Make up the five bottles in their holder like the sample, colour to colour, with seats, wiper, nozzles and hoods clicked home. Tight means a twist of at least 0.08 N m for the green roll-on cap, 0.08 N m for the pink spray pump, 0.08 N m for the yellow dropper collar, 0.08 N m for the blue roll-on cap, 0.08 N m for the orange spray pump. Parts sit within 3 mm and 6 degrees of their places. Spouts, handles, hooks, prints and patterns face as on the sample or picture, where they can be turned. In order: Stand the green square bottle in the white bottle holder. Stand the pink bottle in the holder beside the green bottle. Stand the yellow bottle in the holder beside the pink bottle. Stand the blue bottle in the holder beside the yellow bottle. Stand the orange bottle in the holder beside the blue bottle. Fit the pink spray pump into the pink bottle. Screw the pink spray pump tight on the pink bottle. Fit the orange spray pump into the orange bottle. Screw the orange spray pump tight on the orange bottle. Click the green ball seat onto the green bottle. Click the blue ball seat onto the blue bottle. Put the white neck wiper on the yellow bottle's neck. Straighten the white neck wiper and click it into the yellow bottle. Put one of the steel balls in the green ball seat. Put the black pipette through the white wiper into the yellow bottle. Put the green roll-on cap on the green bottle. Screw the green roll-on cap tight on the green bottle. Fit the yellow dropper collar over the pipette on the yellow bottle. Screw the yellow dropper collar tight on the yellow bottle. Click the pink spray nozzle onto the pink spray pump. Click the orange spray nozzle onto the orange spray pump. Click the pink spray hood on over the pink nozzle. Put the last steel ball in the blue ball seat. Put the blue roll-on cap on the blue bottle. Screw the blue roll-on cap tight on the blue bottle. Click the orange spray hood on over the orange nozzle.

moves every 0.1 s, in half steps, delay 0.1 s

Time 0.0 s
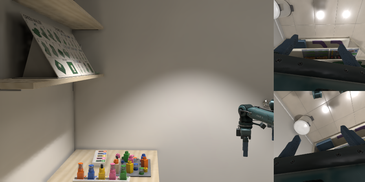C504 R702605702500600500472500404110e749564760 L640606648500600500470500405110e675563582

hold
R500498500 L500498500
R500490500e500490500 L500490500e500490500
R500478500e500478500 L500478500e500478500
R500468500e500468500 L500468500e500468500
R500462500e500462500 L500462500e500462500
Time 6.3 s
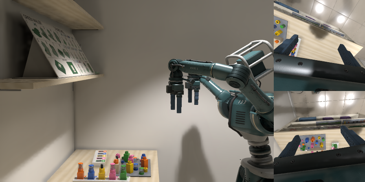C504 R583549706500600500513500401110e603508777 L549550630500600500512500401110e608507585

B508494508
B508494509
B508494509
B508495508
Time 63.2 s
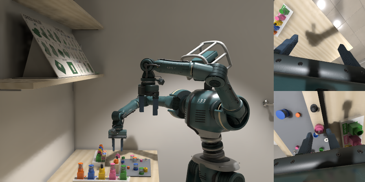C504 R473628738500600500400500503038e515553796 L515550610500600500547500412110e587506590

R499534502
R500526500
R500518500500500500462
R500510500
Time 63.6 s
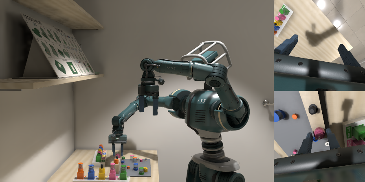C504 R473635738500600500400500503038e514554795 L515550610500600500547500412110e587506590

hold
R500500500
R500496500
R500474500
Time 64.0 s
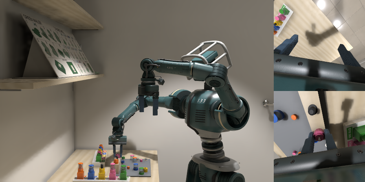C504 R473637738500600500400500503028e513554795 L515550610500600500547500412110e587506590

R498448499
R497424501
R492414505500498500500
R469430525500488500500
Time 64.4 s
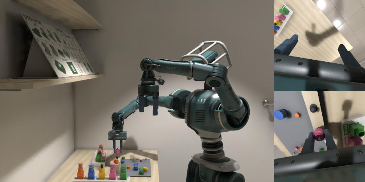C504 R472627738500600500400500503028e515553797 L515550610500600500547500412110e587506590

R448456542501476498500
R441476548501460498500
R445490543500446500500
R447496544500440500500
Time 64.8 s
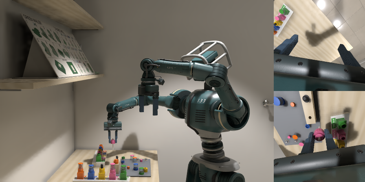C504 R463615745500600500401500485028e516552798 L515550610500600500547500412110e587506590

R448498542500440500500e490492488
R446498542502438501500
R446498542502440501500
R450504543500446500500
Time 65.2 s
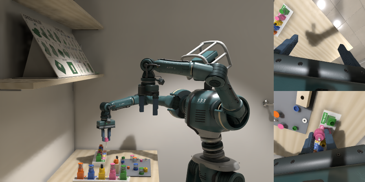C504 R451614754500600500417500444028e514551795 L515550610500600500547500412110e587506590

R452508542500456500500
R463514529500472500500
R478518518
R491514507
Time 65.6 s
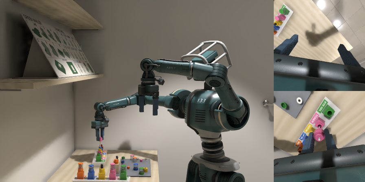C504 R441616763500600499439500420028e510551791 L515550610500600500547500412110e587506590

R497506503
hold
hold
R502504501
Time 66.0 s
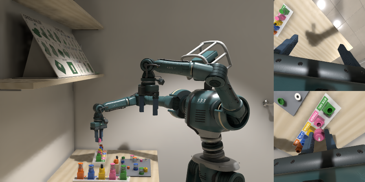C504 R440618764500600500440500420028e509551790 L515550610500600500547500412110e587506590

R504508501
R504516501
R502522501
R500524500
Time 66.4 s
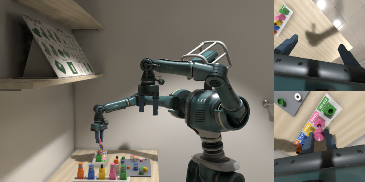C504 R440621764500600500440500420028e509552791 L515550610500600500547500412110e587506590

R500522500
R500524500
R500522500
R500516500
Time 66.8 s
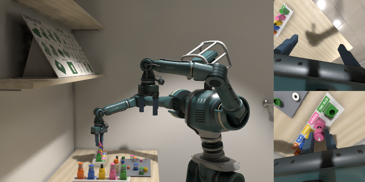C504 R440626764500600500440500420028e509553790 L515550610500600500547500412110e587506590

R500512500
hold
hold
hold
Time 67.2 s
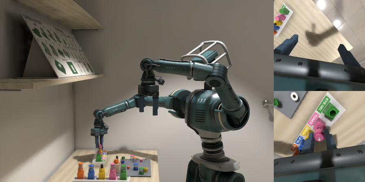C504 R440628764500600500440500420028e509554790 L515550610500600500547500412110e587506590

R501504498506500507500
R503508497511500515500
R503514497511500517500
R501518498510500514500
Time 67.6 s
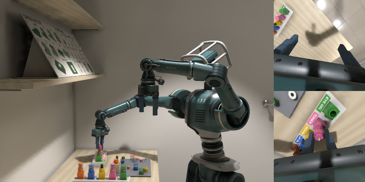C504 R441629763493600505440500420028e510554791 L515550610500600500547500412110e587506590

R500518500507500509500
R500512500
R499508502
R499506502
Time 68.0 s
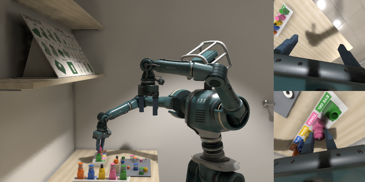C504 R441632763488599509440500420028e511555792 L515550610500600500547500412110e587506590

R497506501
R497504503
R496504505
R494502504499500497500
